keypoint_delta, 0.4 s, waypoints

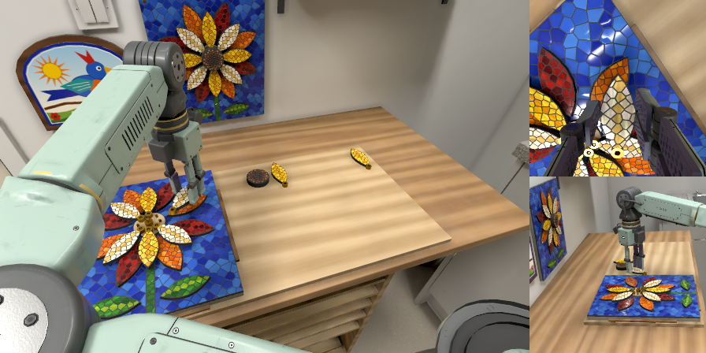R -159 393 425, 1 100 0, 94 -1 -35, 36. Base. Camera 485, 0 65 76, 100 -1 0

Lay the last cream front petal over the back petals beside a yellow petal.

R460520519506499503491500497 B500500500
